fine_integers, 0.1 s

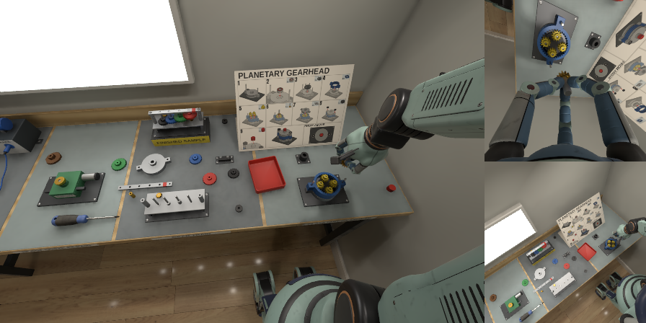R 333 -131 201, 25 -10 -96, 95 -18 27, 7, tips 0 -10 146, 10 6 146, -10 6 146. Base. Head -6 58. Camera 42 203 700, 53 -5 -84, -10 -99 0
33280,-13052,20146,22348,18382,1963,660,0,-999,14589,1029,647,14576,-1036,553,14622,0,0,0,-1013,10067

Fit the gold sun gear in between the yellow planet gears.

32564,-12091,15421,24114,20075,2956,0,0,-40,14050,-136,-21,13916,285,-160,13848,-3,8,0,-1016,10066
